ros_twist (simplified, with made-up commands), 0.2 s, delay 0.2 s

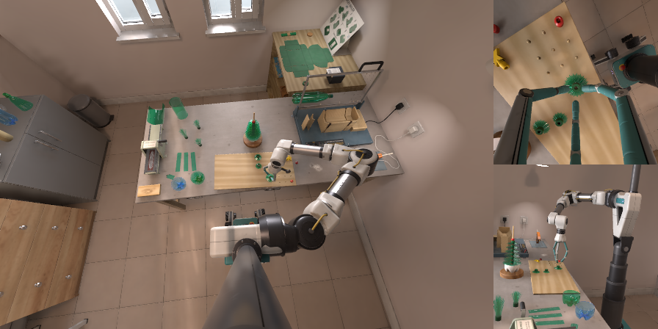R 386 -199 70, 0 0 -100, -53 85 0, 30, tips 0 -21 199, 19 10 199, -19 11 200. Base. Camera 43 -13 1152, 37 -2 -93, -7 -100 0

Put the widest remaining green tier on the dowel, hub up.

twist: {linear: {x: 0.001, y: 0.001, z: -0.067}, angular: {x: 0.00, y: 0.00, z: 0.00}}
gripper: {position: 0.030}
thumb: {thumb_x: 0.000, thumb_y: 0.000, thumb_z: 0.000}
index: {index_x: 0.000, index_y: 0.000, index_z: 0.000}
middle: {middle_x: 0.000, middle_y: 0.000, middle_z: 0.000}
cmd_vel: {linear: {x: 0.000, y: 0.000}, angular: {z: 0.00}}
